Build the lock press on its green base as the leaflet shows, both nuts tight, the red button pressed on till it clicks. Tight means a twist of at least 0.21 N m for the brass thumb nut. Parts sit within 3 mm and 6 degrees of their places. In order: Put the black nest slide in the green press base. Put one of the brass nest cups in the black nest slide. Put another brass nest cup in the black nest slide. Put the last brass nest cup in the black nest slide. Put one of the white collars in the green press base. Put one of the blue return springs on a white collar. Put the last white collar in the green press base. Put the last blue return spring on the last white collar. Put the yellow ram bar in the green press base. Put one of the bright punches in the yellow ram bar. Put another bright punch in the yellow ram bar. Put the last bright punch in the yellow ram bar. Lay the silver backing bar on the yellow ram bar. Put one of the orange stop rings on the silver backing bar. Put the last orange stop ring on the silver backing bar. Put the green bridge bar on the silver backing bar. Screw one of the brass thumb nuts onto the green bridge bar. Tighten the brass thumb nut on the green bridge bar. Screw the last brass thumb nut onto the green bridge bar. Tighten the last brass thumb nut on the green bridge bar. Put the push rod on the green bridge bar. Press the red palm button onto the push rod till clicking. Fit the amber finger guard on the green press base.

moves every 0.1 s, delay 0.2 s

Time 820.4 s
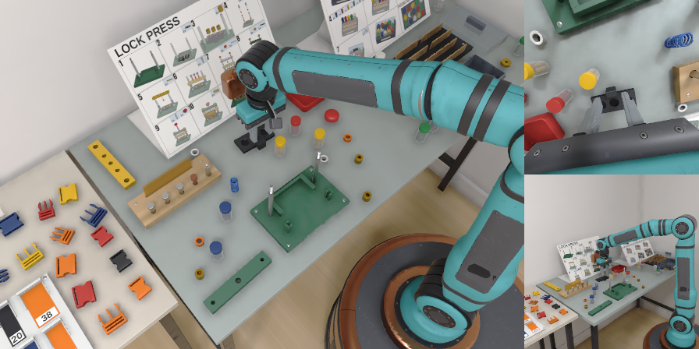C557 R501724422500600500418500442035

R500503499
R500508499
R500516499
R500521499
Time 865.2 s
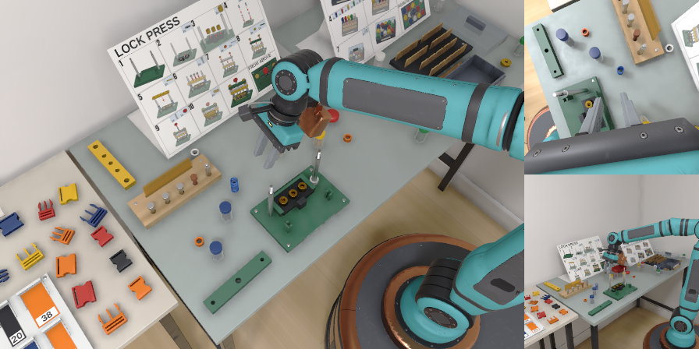C557 R500708391472594480442500581031

R483511496503446498500
R484511497504446499500
R485511498504446499500
R485511498504446500500
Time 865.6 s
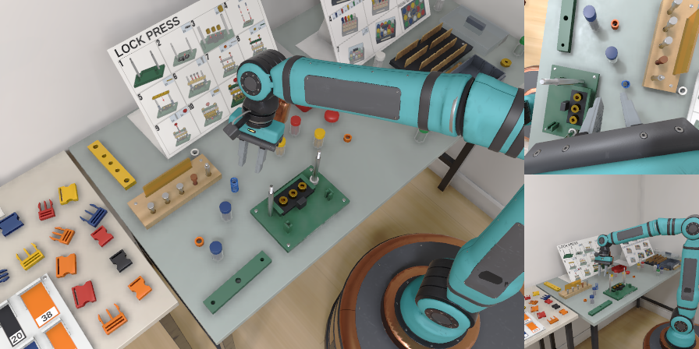C557 R494712390489595472407500537031

R484510499504446500500
R483510499504448501500
R484509500504451501500
R488507500503453502500
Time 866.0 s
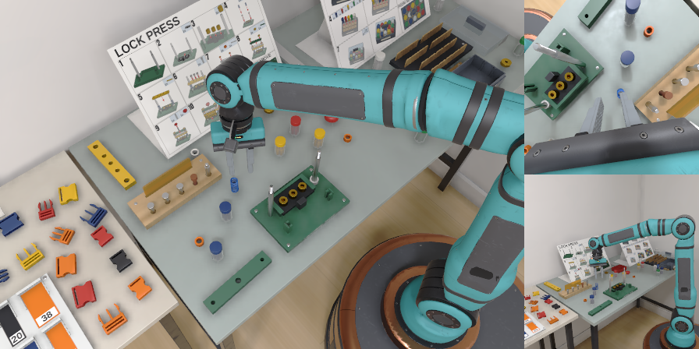C557 R489716390505597475402500479031

R493504501503456502500
R497502501502467502500
hold
hold
